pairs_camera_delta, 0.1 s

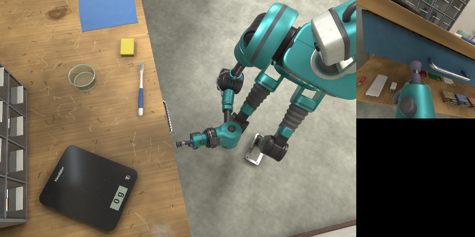R -5 86 854, -98 18 -12, -14 -95 -27, 40. Camera 846, 4 -37 -93

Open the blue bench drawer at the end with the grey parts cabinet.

position x=-7 y=+1 z=-1 rotation rx=-0.1 ry=+0.1 rz=-0.1 grip=-40
